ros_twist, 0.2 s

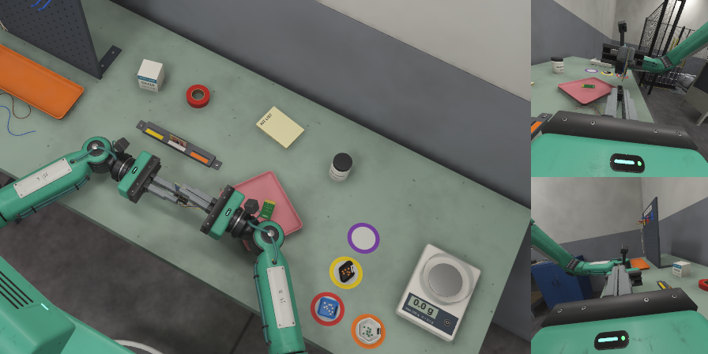R 529 16 165, 0 99 17, 100 0 1, 1. L 529 47 97, 0 -100 0, -100 0 0, 9. Camera 64 -340 1494, 40 15 -91, 48 -88 6

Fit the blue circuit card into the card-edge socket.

right_twist: {linear: {x: 0.002, y: 0.010, z: -0.031}, angular: {x: 0.03, y: 0.00, z: 0.00}}
right_gripper: {position: 0.000}
left_twist: {linear: {x: 0.000, y: 0.000, z: 0.000}, angular: {x: 0.00, y: 0.00, z: 0.00}}
left_gripper: {position: 0.000}
